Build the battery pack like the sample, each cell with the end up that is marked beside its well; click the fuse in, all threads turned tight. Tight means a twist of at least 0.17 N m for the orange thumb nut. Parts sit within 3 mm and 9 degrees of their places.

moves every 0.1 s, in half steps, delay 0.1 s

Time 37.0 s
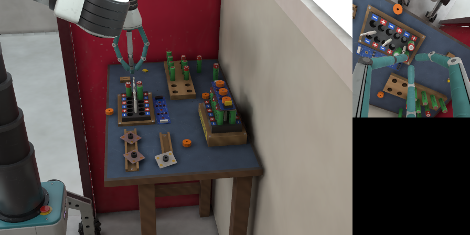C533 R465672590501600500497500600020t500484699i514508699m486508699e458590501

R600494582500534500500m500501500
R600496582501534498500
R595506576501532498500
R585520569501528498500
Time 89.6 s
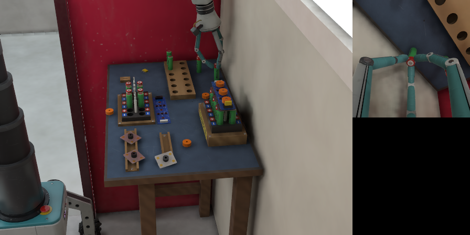C533 R531687619521598503457507590014t500487699i511506699m488507699e445592562

hold
R494482498
R492462498
R491428493e548466430
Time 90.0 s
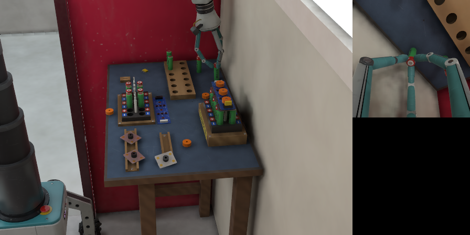C533 R531685619521598502457507590014t500487699i511506700m488507699e447591558

R487398488500502500500
R475382479
R461382468499506502500
R441402451499508502500
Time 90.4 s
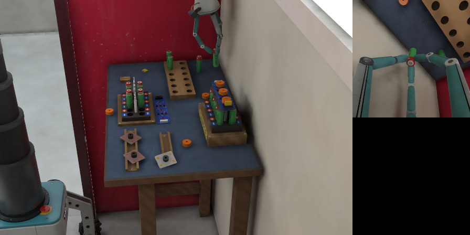C533 R528667616521598502458507591014t500487699i511506700m488507699e457583541

R425426434499512502500e531472374
R408458421499514502500e522486369
R401480415499514502500
R398494412499516502500
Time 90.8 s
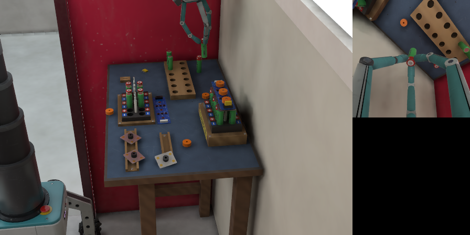C533 R515658603522598501465507594014t500487699i511506700m488507699e461580518

R398498412499516502500
R397500414499516502500
R399500414499516504500
R399500414499516504500e481506403
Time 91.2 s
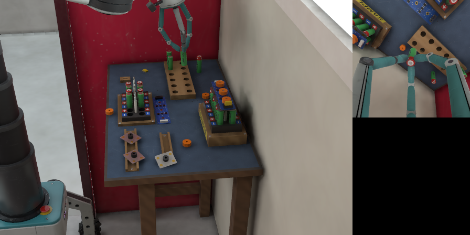C533 R497658587522598499474507596014t500487699i511506700m488507699e460582499

R400500412499516502500
R400500412499516502500
R401502415499516502500
R410524421498514501500
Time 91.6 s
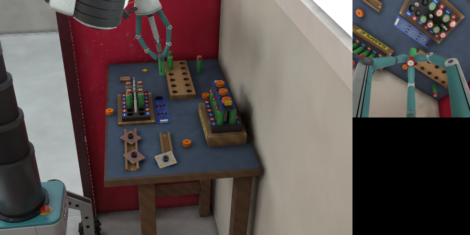C533 R480658572521598497484506598014t500487699i511506700m488507699e455583483

R421552433498512501500
R443584451498508501500
R464600471
R482590489e480542490
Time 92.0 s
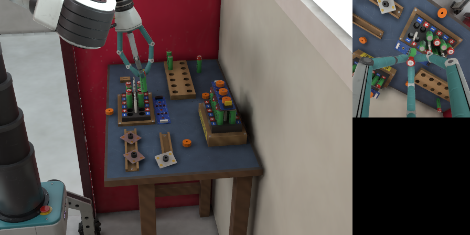C533 R470670561520598495489507599014t500487699i511506700m488507699e449591475

R492566498e488528499
R497534503e494512498
R497516503
hold
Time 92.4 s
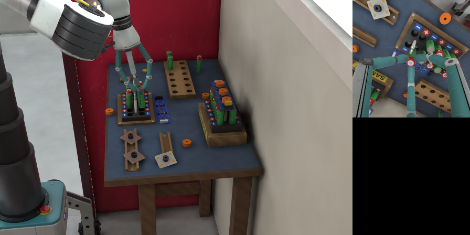C533 R469679561520598495489507599014t500487699i511506700m488507699e448595475

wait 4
R499496502
R501496502
hold
Rt500507498i490493495
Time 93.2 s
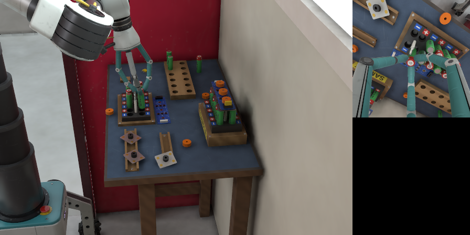C533 R469679561520598495489507599014t500487699i511506700m488507699e448595475

hold
hold
R495502505
R490504506
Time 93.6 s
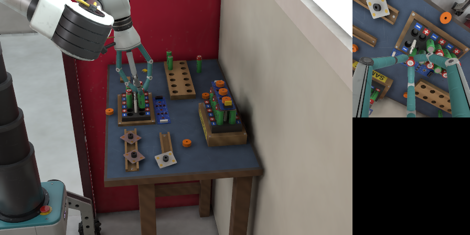C533 R469679561520598495489507599014t500486699i511506699m488507699e448595475

R490506506
R495506503
R498506501
R498506501500502500500
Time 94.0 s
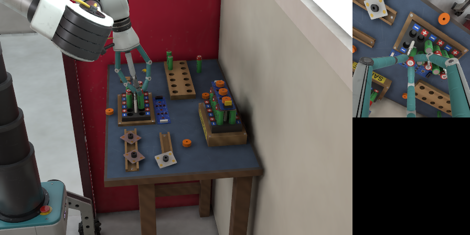C533 R468680562520598495489507599014t500486699i511506699m488507699e448596476

R498514501
R498522501
R500528500
R500526500
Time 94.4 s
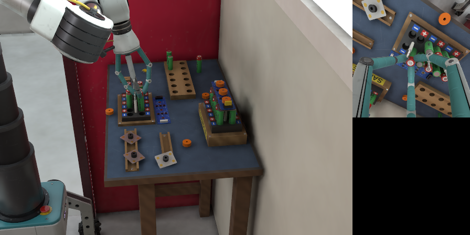C533 R468684562520598495490507599014t500486699i511506699m488507699e447597476

R500516500
hold
R498502501i491494497
Rt500506498i493494497m508495497
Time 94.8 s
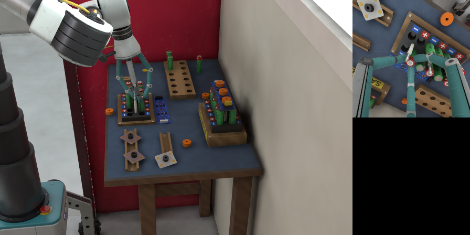C533 R469686562520598495490507599014t500486699i510506699m488507699e447598476

Rt500505499i495495498m506496498
Ri494495498m507496498
Rt500503499i497498499m504498499
Rt500501500i500501500m501500500
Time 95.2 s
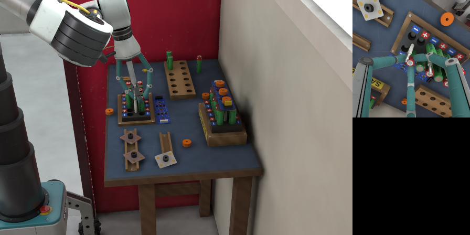C533 R469686562520598495490507599014t500485699i511505699m487506699e447598476

Rt500499500i501501500m499501500
Rt500499500i502501500m499501500
hold
hold
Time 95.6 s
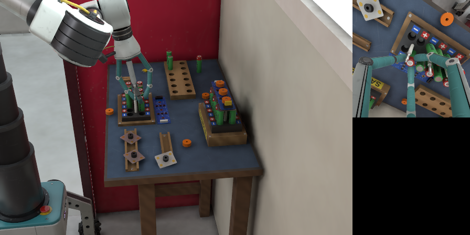C533 R469686562520598495490507599018t500484699i512506699m486508699e447599476

R498488501
R498472501
R502442509500498500500
R506410522500496500500
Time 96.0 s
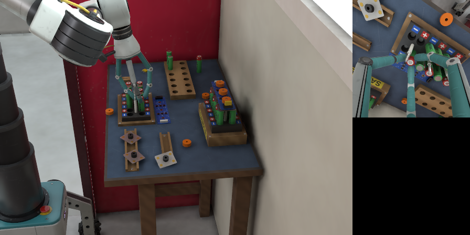C533 R469684562520598495490507599018t500484699i513507699m486508699e447597476

R515404550499492504500i502501500e534450534
R526428586498486508500t500499500i502502500m499501500e545458570
R535458615497482510500
R540480632499480512500
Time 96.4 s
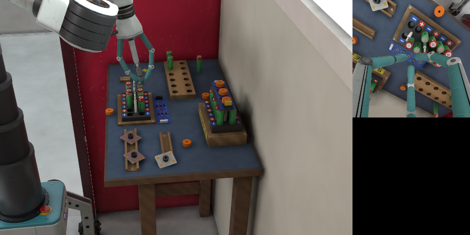C533 R472670571518598496484507598020t500483699i514508699m485508699e454590487

R543490636499478512500
R543496636501478511500
R543498636501478511500
R543498636501478511500
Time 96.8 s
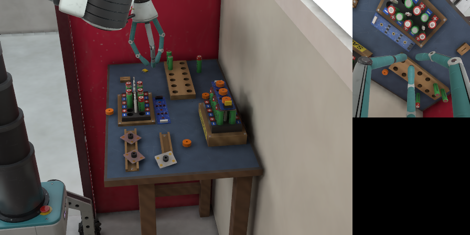C533 R479669594511599497471506596021t500483699i515508699m485508699e459589509

R541496636503478511500
R541496636504478509500e490484642
R539506629504480509500
R538526618502482507500
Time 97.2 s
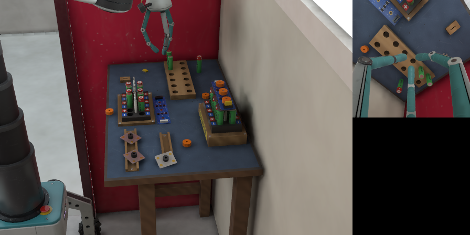C533 R487669618503600499458502591021t500483699i515508699m485508699e458587535

R527544588503486505500
R517550552
R507542521
hold
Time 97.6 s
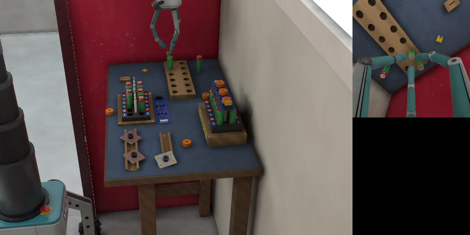C533 R491676632499600500452500588021t500483699i515509699m485508699e452589550

hold
hold
hold
R498500499
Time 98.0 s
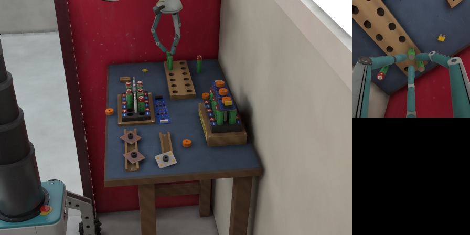C533 R491678633500600500452500587021t500483699i515508699m485508699e452590550

Rt500497500i502501500m498501500
R498508499
R496518499
R496532499m499501500
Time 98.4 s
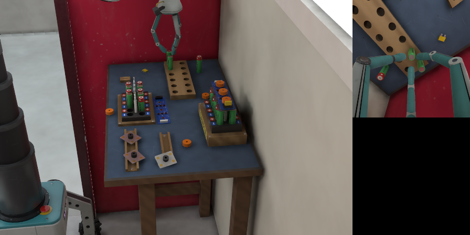C533 R491680632500600500452500588026t500480699i517509699m483509699e451591550

R496540499
R498530499
R498514501
hold
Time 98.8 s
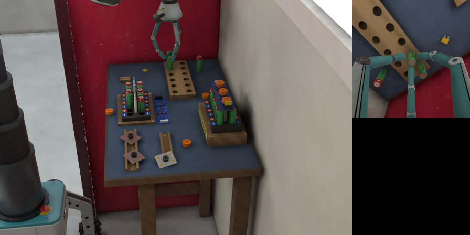C533 R491685632500600500452500588027t500480699i517510699m482510700e450594552

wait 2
Rt500505500i496498500m504498500
hold
Rt500505500m504497500
Rt500505500i496498500m504497500
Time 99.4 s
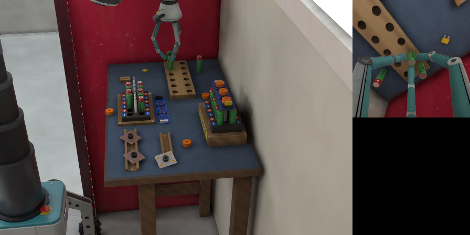C533 R491685632500600500452500588019t500485699i513508699m486508699e450594552

Rt500505500m504497500
Rt500501500i499499500m502499500
Rt500504498i494496498m507496497
Rt500508497i489494496m512493495
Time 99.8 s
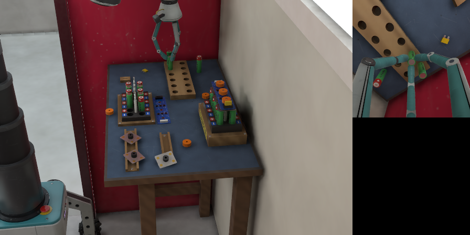C533 R491685632500600500452500588015t500487700i512507700m487507700e450594552

hold
Rt500508497m510494496
hold
Ri490494496
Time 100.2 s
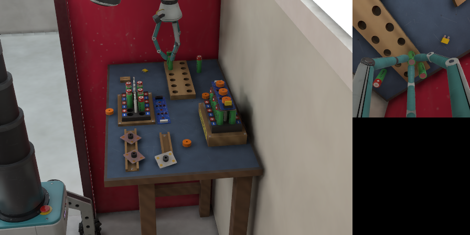C533 R491685632500600500452500588014t500488699i512507700m488507700e450594552

Rt500507498
hold
R498496501
R498484501
R498464499
R497430497e521464485
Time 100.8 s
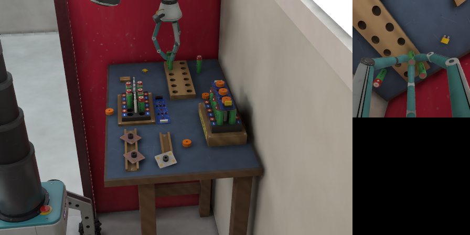C533 R491684632500600500452500588014t500488699i512507699m488507700e450593551

R496400493e529446477
R493380481e533440462
R489378466
R482396439
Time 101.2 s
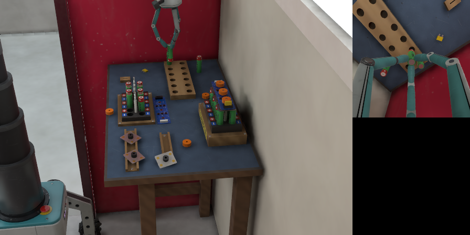C533 R491668631501600500452500588014t500488699i512507699m488507700e456584544

R474420412
R468452390
R465476378
R464492374e509500370
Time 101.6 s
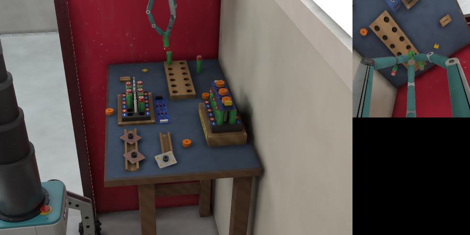C533 R487655615501600501452500588014t500488699i512507699m488507700e461581523

R463498371
R462498373497498503500
R462498373
R462498375
